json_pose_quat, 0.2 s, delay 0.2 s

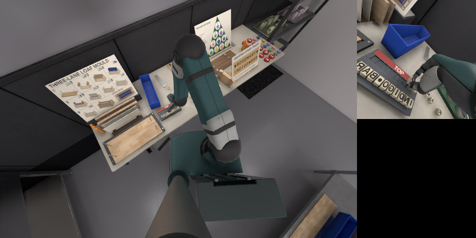R 465 199 65, 3 -4 -100, 88 47 0, 3, tips 16 34 124, 17 60 125, 7 45 63. Base. Head -3 68. Camera -3 170 893, 37 -2 -93, -5 -100 0
{"arm": {"position": [0.465, 0.199, 0.065], "rotation": [0.022, 0.513, 0.858, -0.011], "gripper": 0.003, "thumb": [0.016, 0.034, 0.124], "index": [0.017, 0.060, 0.125], "middle": [0.007, 0.045, 0.063]}, "base": [0.000, 0.000, 0.000], "head": [-0.046, 1.187]}

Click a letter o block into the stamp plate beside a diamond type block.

{"arm": {"position": [0.463, 0.197, 0.053], "rotation": [0.026, 0.519, 0.854, 0.004], "gripper": 0.000, "thumb": [0.019, 0.063, 0.110], "index": [0.021, 0.030, 0.110]}}
